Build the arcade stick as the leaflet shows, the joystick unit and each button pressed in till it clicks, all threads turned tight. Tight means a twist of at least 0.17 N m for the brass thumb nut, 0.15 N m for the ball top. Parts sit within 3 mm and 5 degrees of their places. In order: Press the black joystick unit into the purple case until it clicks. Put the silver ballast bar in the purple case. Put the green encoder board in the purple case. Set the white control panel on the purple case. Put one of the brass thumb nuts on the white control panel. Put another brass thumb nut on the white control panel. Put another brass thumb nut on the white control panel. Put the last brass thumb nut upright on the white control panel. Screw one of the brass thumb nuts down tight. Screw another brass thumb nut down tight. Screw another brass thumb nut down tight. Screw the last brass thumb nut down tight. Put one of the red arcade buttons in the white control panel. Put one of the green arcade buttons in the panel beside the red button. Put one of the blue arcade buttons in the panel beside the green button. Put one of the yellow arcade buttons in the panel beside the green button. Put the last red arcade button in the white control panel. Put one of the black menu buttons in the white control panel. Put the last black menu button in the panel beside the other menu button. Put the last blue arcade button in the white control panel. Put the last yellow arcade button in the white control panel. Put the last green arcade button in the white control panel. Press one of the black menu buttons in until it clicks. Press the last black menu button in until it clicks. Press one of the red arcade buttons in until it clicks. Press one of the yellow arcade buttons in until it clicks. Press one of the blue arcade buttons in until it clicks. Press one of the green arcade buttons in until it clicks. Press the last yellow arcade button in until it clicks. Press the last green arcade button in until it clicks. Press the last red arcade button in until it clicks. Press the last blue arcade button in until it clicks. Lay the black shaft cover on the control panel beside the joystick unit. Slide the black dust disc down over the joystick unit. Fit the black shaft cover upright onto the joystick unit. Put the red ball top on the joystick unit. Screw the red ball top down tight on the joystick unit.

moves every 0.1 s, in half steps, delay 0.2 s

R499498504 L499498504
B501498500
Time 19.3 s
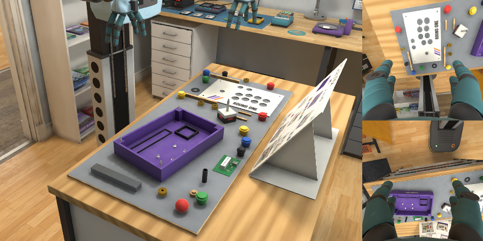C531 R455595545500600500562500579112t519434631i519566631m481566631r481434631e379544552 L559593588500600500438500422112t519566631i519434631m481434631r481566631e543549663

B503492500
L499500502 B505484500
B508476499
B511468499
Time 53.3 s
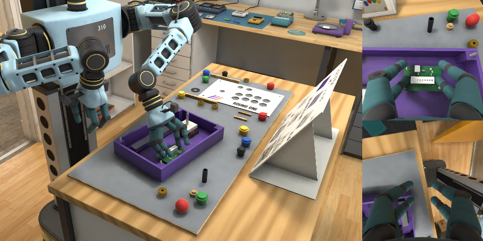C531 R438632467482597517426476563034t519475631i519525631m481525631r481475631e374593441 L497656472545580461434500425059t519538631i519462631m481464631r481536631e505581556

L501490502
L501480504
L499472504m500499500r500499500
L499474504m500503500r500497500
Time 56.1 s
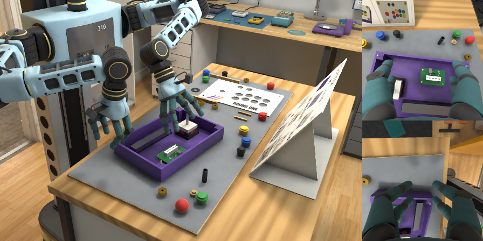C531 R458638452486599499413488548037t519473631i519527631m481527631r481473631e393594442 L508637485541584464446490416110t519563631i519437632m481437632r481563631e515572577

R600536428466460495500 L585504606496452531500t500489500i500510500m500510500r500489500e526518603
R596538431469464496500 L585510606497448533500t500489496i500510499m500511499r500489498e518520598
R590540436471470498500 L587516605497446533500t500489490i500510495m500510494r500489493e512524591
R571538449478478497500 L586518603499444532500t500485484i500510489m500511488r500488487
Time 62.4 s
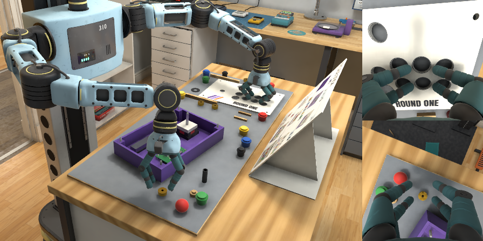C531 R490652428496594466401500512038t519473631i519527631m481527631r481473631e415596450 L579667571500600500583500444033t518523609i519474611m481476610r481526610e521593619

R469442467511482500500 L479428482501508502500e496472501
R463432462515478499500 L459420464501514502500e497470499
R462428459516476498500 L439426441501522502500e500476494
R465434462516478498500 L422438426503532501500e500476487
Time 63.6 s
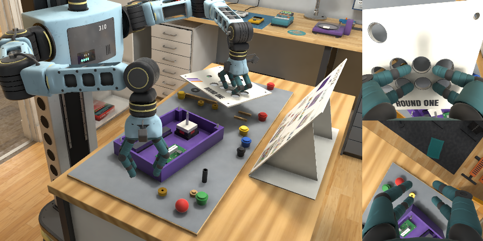C531 R480631417502598480400500491038t519473631i519527631m481527631r481473631e405588446 L546642537501600500537500407033t518523609i519474611m481476610r481526610e521580610

L404480409499558503500e498488424
L405484409499558503500e494488417
L405486409501558502500
L406488410501558502500
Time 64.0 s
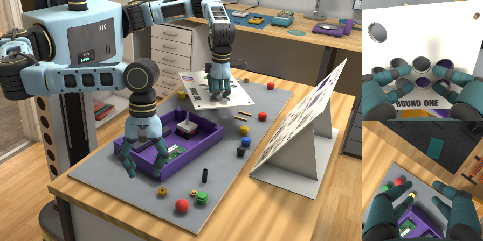C531 R480632416502598480400500491038t519473631i519527631m481527631r481473631e405588446 L529639521500600500502500400033t518523609i519474611m481476610r481526610e521578597

L406488410500556500500
L406490410500554500500
L406492410500552500500
L406494410499550503500
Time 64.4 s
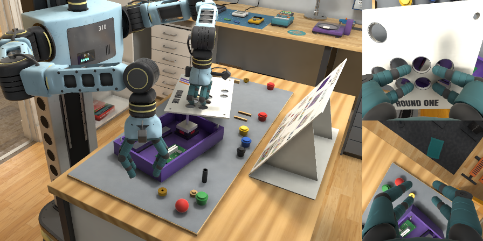C531 R480632416502598480400500491038t519473631i519527631m481527631r481473631e405589446 L513637504500600501466501406033t518523609i519474611m481476610r481526610e517577580

L406498409498546501500
L407502412498540501500
L413508417500534500500t500488492i500524482m500521482
L424514430500528500500
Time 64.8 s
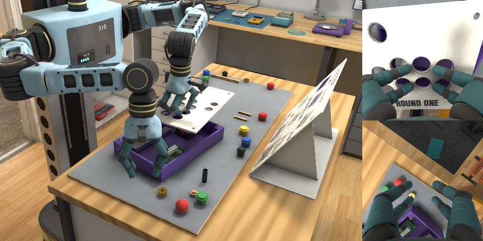C531 R480632416502598480400500491038t519473631i519527631m481527631r481473631e405589446 L496637487500600501440500420033t518523609i519474611m481476610r481526610e509578563

L443522448497520499500
L465520468497510499500
L485512486
hold
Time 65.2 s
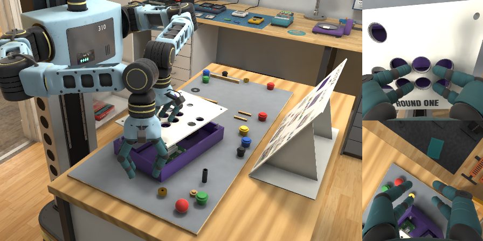C531 R480632416502598480400500491038t519473631i519527631m481527631r481473631e405589446 L485641476500600501429500429033t518523609i519474611m481476610r481526610e500582552

hold
hold
hold
hold
hold
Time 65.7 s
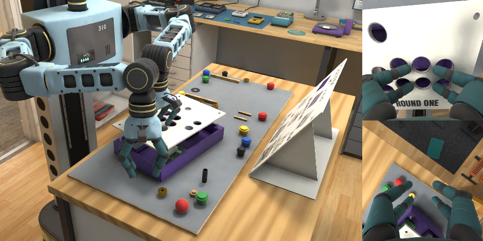C531 R480632416502598480400500491038t519473631i519527631m481527631r481473631e405589446 L484642476500600500429500429033t518523609i519474611m481476610r481526610e500582551

L499498504501502497500
hold
hold
hold
hold
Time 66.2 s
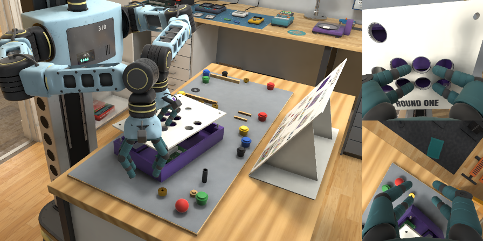C531 R480632416502598480400500491038t519473631i519527631m481527631r481473631e405589446 L484642476500600500429500430033t518523609i519474611m481476610r481526610e499582551

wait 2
R499498504
R500496506 L500496506
L501496508
hold
R499498504
Lt500488493
hold
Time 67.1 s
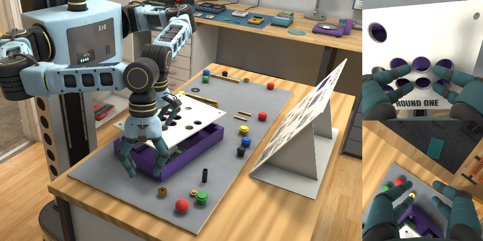C531 R480632417502598480400500491038t519473631i519527631m481527631r481473631e405588446 L485642476500600500429500430033t518523609i519474611m481476610r481526610e500582551

L499498504
L499510504502498499500
L498526505506498498500
L497536503
L497540503
L497532503
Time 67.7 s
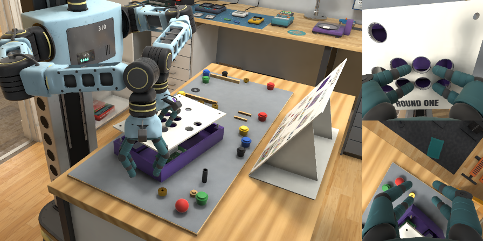C531 R480631417502598480400500491038t519473631i519527631m481527631r481473631e405588446 L484645476500600502429502429033t518523609i519474611m481476610r481526610e499584550

L499518504
L499508504
hold
hold
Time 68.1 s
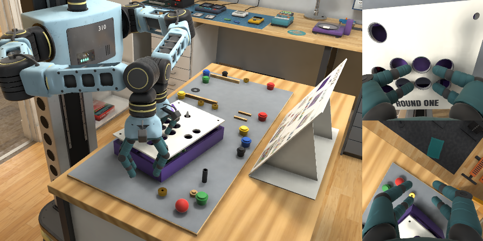C531 R480632417502598480400500491038t519473631i519527631m481527631r481473631e405588446 L484650476501600503429502429033t518523609i519474611m481476610r481526610e499586550

hold
L499500504499500498500
L499502504
L499504504
L499504504
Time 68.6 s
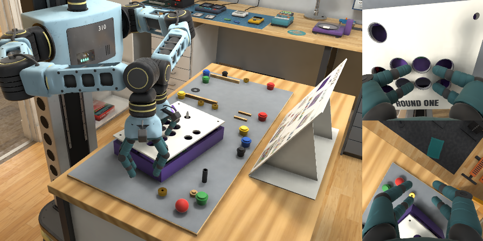C531 R480632417502598480400500491038t519473631i519527631m481527631r481473631e405588446 L484651476501600502429502429033t518523609i519474611m481476610r481526610e500586550

L499506503
L499506503
L499508504t500488494i500524481m500522481r500477485
L499508504e497502499
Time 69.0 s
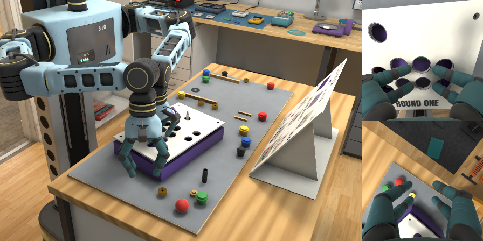C531 R480631417502598480400500491038t519473631i519527631m481527631r481473631e405588446 L484652476501600502429502429033t518523609i519474611m481476610r481526610e499587550

L499510504e495498498
L499508503e495502498
L499506503e495502498
Le497506499
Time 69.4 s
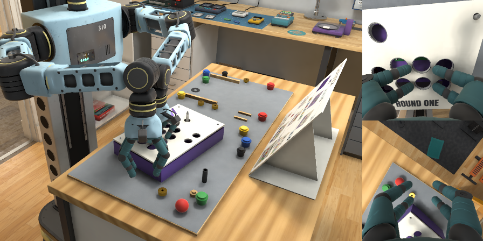C531 R480632417502598480400500491038t519473631i519527631m481527631r481473631e405589446 L484655476501600502429502429033t518523609i519474610m481477610r481526610e499587550

L499502504
hold
hold
Lt500491496i500519487m500517487r500482490
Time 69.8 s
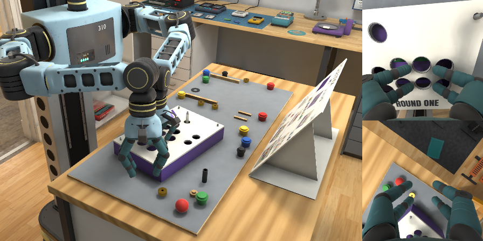C531 R480631417502598480400500491038t519473631i519527631m481527631r481473631e405588446 L484655476501600502429502429033t518523609i519474610m481477610r481526610e500588550

Lt500497498i500507496m500507496r500493497
Lt500501500i500499501m500499500r500501501
Lt500503501i500498502m500497501r500502502
L499502504500500500500t500504502i500495504m500496502r500504504
Lt500508506i500488509m500492505r500511509
Li500487509r500513509
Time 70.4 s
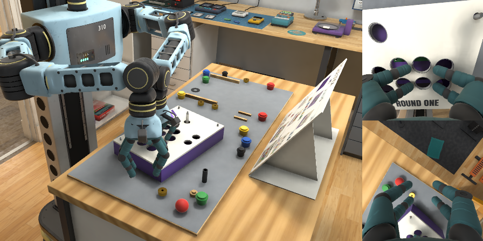C531 R480631417502598480400500491038t519473631i519527631m481527631r481473631e405588446 L484655476501600502429502429036t518525610i519473611m481475611r481526611e499588550

Li500487508m500496503r500513508
Li500499500r500503502
Li500506496r500495497
Li500508495r500492495
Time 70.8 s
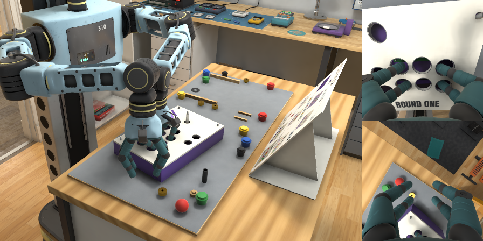C531 R481632417502598480400500491038t519473631i519527631m481527631r481473631e405588446 L484656476501600502429502429055t518531615i519460620m481469615r481539620e500588550

hold
Li500503498
hold
R499500504 L499496503
R507512512498502501500 L499480503
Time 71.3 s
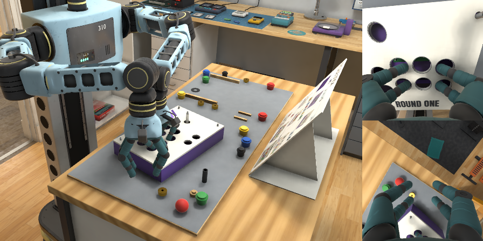C531 R480632417502598480400500491038t519473631i519527631m481527631r481473631e405588446 L484656476501600502429502429047t518531615i519468615m481469615r481532615e499588550

R514528522494508500500 L503460508
R523546534490514502500 L519446529497504499500
R530558542485520501500 L537442555495506498500
R534564547483524500500 L556450580492508496500
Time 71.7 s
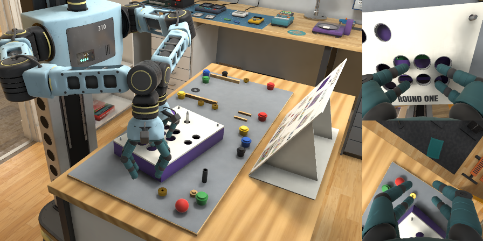C531 R482636419501597477400500496038t519473631i519527631m481527631r481473631e407590446 L485650478501600501429502430046t518531615i519469615m481469615r481531615e501585552

R534568547483524500500 L566458595490510495500
R527560539487520498500 L571468602490512495500e563470616
R518550527491512499500 L571474604489512493500
R510530516496506499500 L571478604489514493500
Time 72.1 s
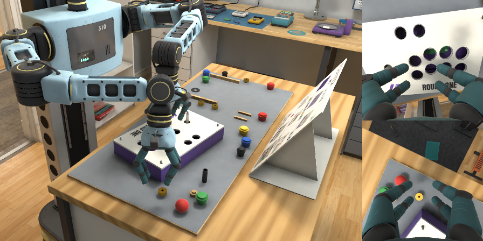C531 R489648427496595468400500510038t519473631i519527631m481527631r481473631e414595449 L496642493504600494425500434046t518531615i519469615m481469615r481531615e513579570

R503514508497502499500 L571480604488514491500
L574482605487516492500
L574486605487516492500
L572488606488514490500
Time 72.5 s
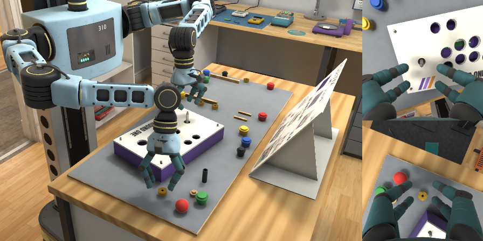C531 R490652428496594466401500513038t519473631i519527631m481527631r481473631e415596450 L509638511508599485419498441046t518531615i519469615m481469615r481531615e520577594

L572490606488514490500
L574494605490514489500
L573496603490514491500
L570500600491510493500
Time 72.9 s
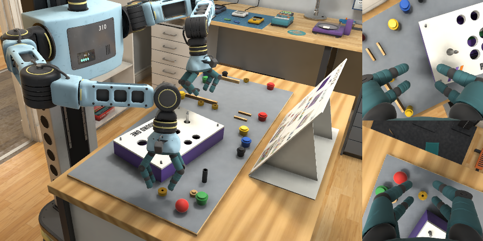C531 R490652428496594466401500513038t519473631i519527631m481527631r481473631e415596450 L523637529512596475414498449046t518531615i519469615m481469615r481531615e519582619

R498498501 L565504591494508494500
L552510575495506493500
L537514555
L520510531
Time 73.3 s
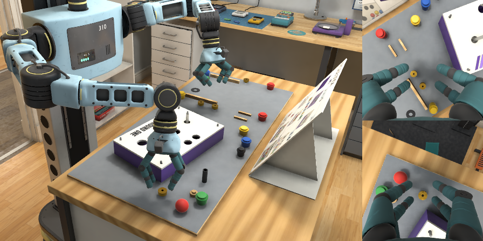C531 R490652429496594466401500513038t519473631i519527631m481527631r481473631e415596450 L535637545515594469411499455046t518531615i519469615m481469615r481531615e512589638

hold
hold
L498500501500500500500
hold
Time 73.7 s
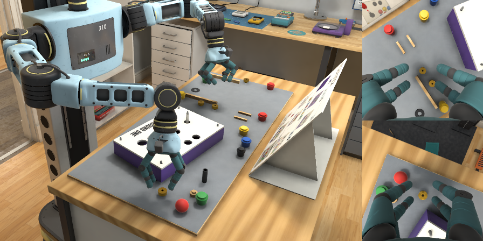C531 R490652428496594466401500513038t519473631i519527631m481527631r481473631e416596450 L538639549515594469411500455046t518531615i519469615m481469615r481531615e510591641

hold
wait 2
R496500499 L497498497
R495500498
L497498497
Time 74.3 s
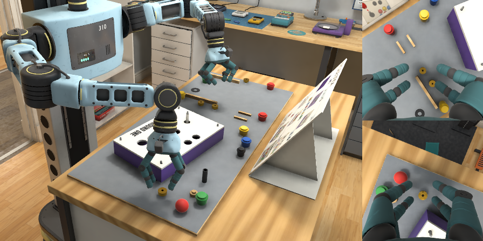C531 R490652429496594466401500513038t519473631i519527631m481527631r481473631e415596450 L538639549515594469411500455046t518531615i519469615m481469615r481531615e510591641

hold
L496498499
hold
hold
R498526501
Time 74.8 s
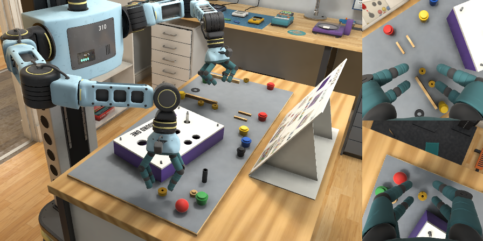C531 R490652428496594466401500513038t519473631i519527631m481527631r481473631e415596450 L538639549515594469411500455046t518531615i519469615m481469615r481531615e511591640

R498550501501500502500
R498552501
R498534501t500505500i500494500m500495500r500505500
R498516501t500510500i500490500
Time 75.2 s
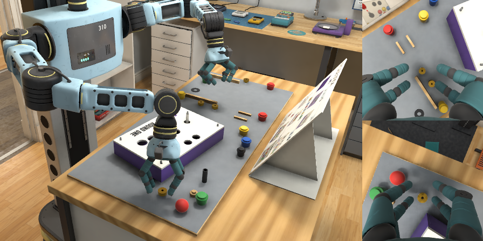C531 R490659428495594466401499513038t519473631i519527631m481527631r481473631e416599451 L538639549515594469411500455046t518531615i519469615m481469615r481531615e511591640

R496506501i500495500r500505500
Rt500504500i500495500m500495500r500505500
Rt500502500i500497500m500495500r500505500
Rm500495500r500505500
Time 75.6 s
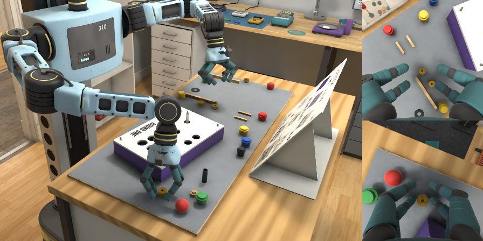C531 R490661428495594466401499513022t519482631i519520631m481522631r481478631e416600451 L538639549515594469411500455046t518531615i519469615m481469615r481531615e511591640

Rt500507498i500489497m500490497r500511497
Rt500516493i500477489m500477489r500524489
Rt500521490i500470483m500469483r500531483
Rt500495502i500507502m500499500r500500501
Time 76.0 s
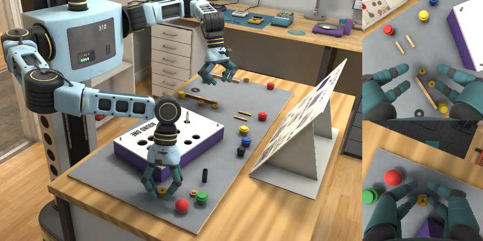C531 R490661428495594466401499513006t519488629i519510629m481517630r481483631e416600451 L538639549515594469411500455046t518531615i519469615m481469615r481531615e511591640

Ri500513506m500500502r500500501
Rt500490505i500513506
Rt500495502i500508503m500499501 Lt500504504i500496504m500496504r500504504
Ri500503501m500498500 Lt500515512i500486512m500485512r500514512
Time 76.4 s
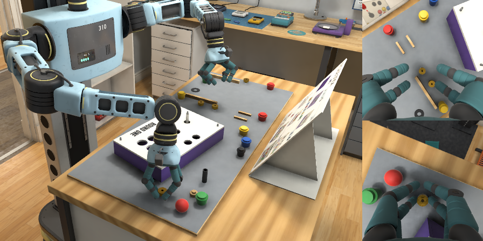C531 R490661428495594466401499513013t519485631i519514630m481519632r481481632e416600451 L538639549515594469411500455046t518531615i519469615m481469615r481531615e511591640

Lt500526516i500473516m500473516r500527516
Rr500503499 Lt500529512i500473513m500473513r500527513
Rm500497499 Li500477506m500477506r500523506
Lt500511500
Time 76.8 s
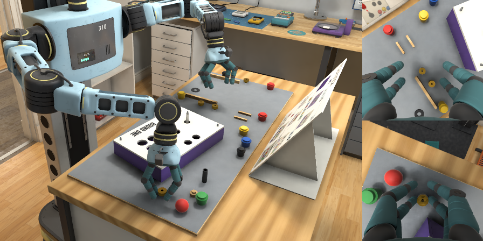C531 R490661428495594466401499513018t519483631i519517631m481519632r481481632e416600451 L538639549515594469411500455092t518556630i519447630m481447630r481553630e511591640

Rr500503499 Lt500504500
Rr500504499
R497498499m500496499 Lt500496500i500505500m500506500r500495500
R497482499m500496498 L498500501t500488500i500512500m500513500r500488500
R498460501r500504498 L498504501i500512500r500488500
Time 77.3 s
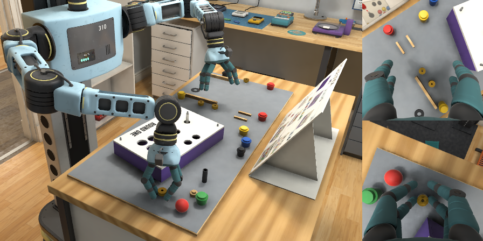C531 R490661428495594466401499513018t519483631i519517631m481518632r481482632e416600451 L538639549515594469411500455112t518567631i519434631m481434631r481566631e511591640

R496430512 L498506501t500489500i500511500m500512500r500489500
R495408527m500496498r500505498 L498508501t500489500i500511500m500512500r500489500
R493406551 L496508501t500488500i500511500m500512500r500489500
R490420572 L496510499t500489500i500511500m500512500r500489500
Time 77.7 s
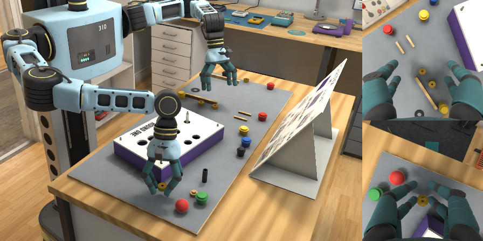C531 R490653429495594466401500513018t519483631i519517631m481518631r481482631e415596450 L538640549515594469411500455090t518553631i519447631m481448631r481553631e511591641

R488448574m500495499 L497512499t500489500i500511500m500512500r500489500
R490476565r500505499 L498514501t500489500i500511500m500512500r500489500
R493492541 L498516501t500488500i500511500m500512500r500489500
Rm500494499r500506499 L497516499t500490500i500512500m500506500r500488500
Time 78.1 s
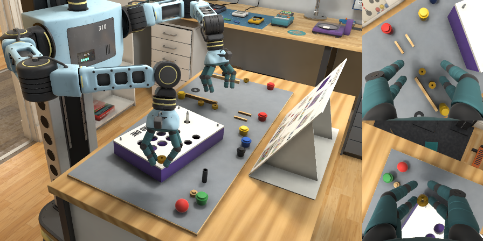C531 R489640441496594465401500512018t519483631i519517631m481518631r481482631e415591450 L538642549515594469411500455064t518539631i519460631m481461631r481540631e511591640

L497518499t500495500i500505500m500505500r500495500e501496497
Rm500494498 L496518499t500497500i500505500m500504500r500495500
Rr500506498 L496518501t500493498i500510498m500511498r500490498
L496518501t500498500i500503500m500502500r500497500
